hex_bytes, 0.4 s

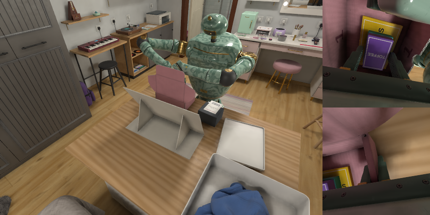R -26 706 1019, -24 90 -35, -82 0 57, 9. L 104 674 975, 1 100 0, 57 -1 82, 59. Base. Camera 727, -1 62 78, 100 2 0

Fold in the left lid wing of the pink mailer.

7FD800806800800800EE47D682A6577FF7FE7F4779800800800
